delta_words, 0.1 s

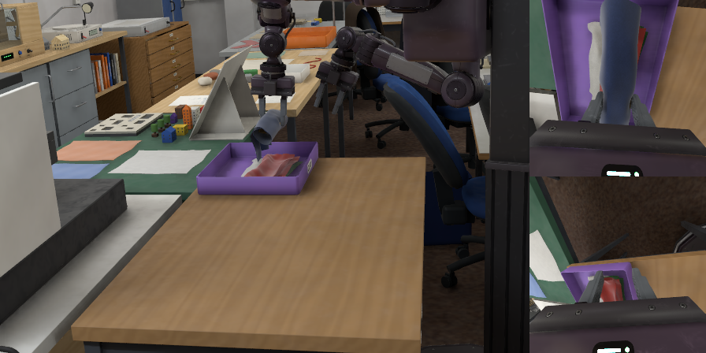R 149 472 2231, -37 93 7, 86 37 -34, 47. L -9 463 2047, -7 100 1, 98 7 -21, 43. Base. Camera 618, -2 29 96, 100 7 0

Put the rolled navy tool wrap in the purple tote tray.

R right 0 tipaway 0 L right 0 close 4 B500500500
